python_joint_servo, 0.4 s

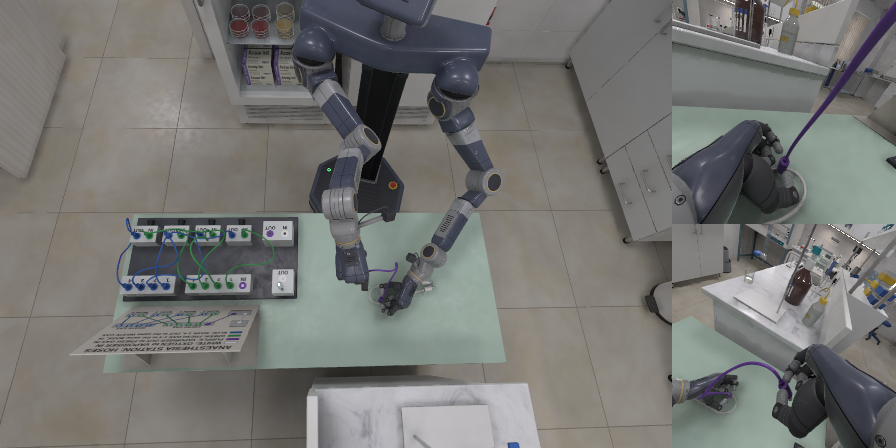R joints -39 90 47 45 -37 -85 -8, 654 80 1071, -7 20 -98, 94 33 0, 3, tips 18 34 106, 19 58 108, 6 45 63, -10 43 55, -22 42 50. L joints 52 53 -92 64 103 -12 10, 653 173 766, 28 -74 -61, -96 -28 -10, 17, tips 17 -25 106, 17 -69 108, 6 -44 74, -10 -41 66, -22 -40 59. Torso joints 509. Base. Camera 879 27 1963, -36 -5 -93, -25 97 4
right.servo_j([-0.674, 1.575, 0.817, 0.777, -0.639, -1.483, -0.144])
right.gripper.move(0.003)
right.move_thumb(0.018, 0.034, 0.106)
right.move_index(0.019, 0.058, 0.108)
right.move_middle(0.006, 0.045, 0.063)
right.move_ring(-0.010, 0.043, 0.055)
right.move_little(-0.022, 0.042, 0.050)
left.servo_j([0.902, 0.917, -1.608, 1.117, 1.797, -0.212, 0.175])
left.gripper.move(0.017)
left.move_thumb(0.017, -0.025, 0.106)
left.move_index(0.017, -0.069, 0.108)
left.move_middle(0.006, -0.044, 0.074)
left.move_ring(-0.010, -0.041, 0.066)
left.move_little(-0.022, -0.040, 0.059)
torso.move(0.509)
base.move(0.000, 0.000, 0.000)

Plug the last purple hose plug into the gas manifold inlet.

right.gripper.move(0.000)
right.move_thumb(0.019, 0.041, 0.102)
right.move_index(0.020, 0.050, 0.104)
right.move_middle(0.006, 0.044, 0.063)
right.move_ring(-0.011, 0.042, 0.056)
left.servo_j([0.902, 0.917, -1.609, 1.117, 1.797, -0.211, 0.176])
left.gripper.move(0.009)
left.move_thumb(0.017, -0.029, 0.106)
left.move_index(0.018, -0.063, 0.108)
left.move_little(-0.021, -0.039, 0.058)
